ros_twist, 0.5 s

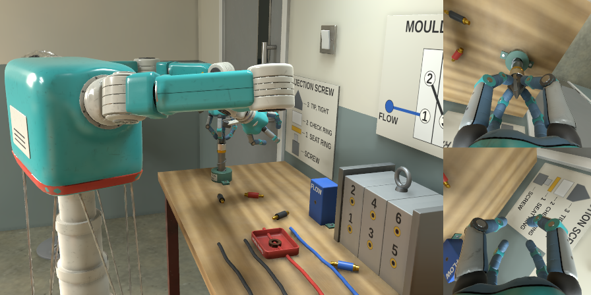R 528 -207 202, 81 13 -58, 59 -29 76, 48, tips 0 -31 123, 30 0 123, 0 31 123, -31 0 123. L 500 7 153, 0 -1 -100, -72 70 -1, 20, tips 0 17 121, 17 0 121, 0 -17 121, -16 0 121. Base. Camera -332 -1177 520, 55 79 -27, 82 -57 0

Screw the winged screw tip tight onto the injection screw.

right_twist: {linear: {x: 0.000, y: 0.000, z: 0.000}, angular: {x: 0.00, y: 0.00, z: 0.00}}
right_gripper: {position: 0.048}
right_thumb: {thumb_x: 0.000, thumb_y: 0.000, thumb_z: 0.000}
right_index: {index_x: 0.000, index_y: 0.000, index_z: 0.000}
right_middle: {middle_x: 0.000, middle_y: 0.000, middle_z: 0.000}
right_ring: {ring_x: 0.000, ring_y: 0.000, ring_z: 0.000}
left_twist: {linear: {x: -0.001, y: -0.001, z: 0.000}, angular: {x: -0.01, y: 0.00, z: -0.02}}
left_gripper: {position: 0.037}
left_thumb: {thumb_x: 0.000, thumb_y: 0.014, thumb_z: 0.005}
left_index: {index_x: 0.020, index_y: 0.000, index_z: 0.005}
left_middle: {middle_x: 0.000, middle_y: -0.014, middle_z: 0.005}
left_ring: {ring_x: -0.015, ring_y: 0.000, ring_z: 0.004}
cmd_vel: {linear: {x: 0.000, y: 0.000}, angular: {z: 0.000}}
